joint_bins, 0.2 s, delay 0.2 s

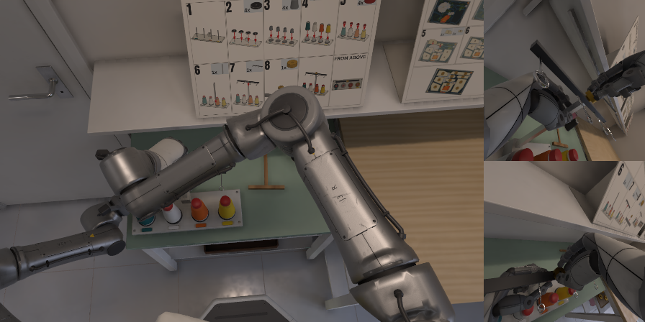R joints 91 5 -96 96 67 -99 152, 542 148 1016, 0 1 -100, 76 -65 -1, 13, tips 16 37 134, 25 65 136, 7 68 137, -11 43 71. L joints 34 58 -87 99 66 41 76, 545 156 936, 0 -100 0, -100 0 -1, 6, tips 16 -36 134, 26 -59 135, 7 -59 134, -11 -47 60. Torso joints 850. Base. Camera 151 -5 1884, 41 -3 -91, -8 -100 0

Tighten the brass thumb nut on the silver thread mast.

130 143 116 154 95 155 89 75 127 122 128 128 134 128 128 133 126 128 128 128 128 128 128 128 128 128 128 0 128 128 128 128 128 128 128 128 128 128 128 128 128 128 128 128
